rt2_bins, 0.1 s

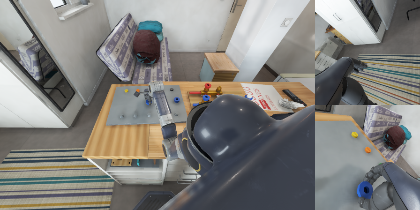R 540 -421 945, 0 0 -100, 91 -41 0, 33, tips 15 23 124, 24 70 125, 6 71 125, -10 41 57, -22 42 52. L 422 330 1065, 0 0 -100, -100 0 0, 96, tips 15 12 123, 21 -106 124, 4 -106 125, -13 -107 122, -28 -104 102. Base. Head -45 48. Camera 89 -55 1549, 47 -47 -74, -71 -71 0

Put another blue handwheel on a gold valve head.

0 121 122 137 128 128 126 207 128 128 128 128 128 128 128 128 128 128 128 128 128 128 128 128 128 128 128 128 128 0 128 128 128 128 128 128 128 128 128 128 128 128 128 128 128 128 128 128 128 128
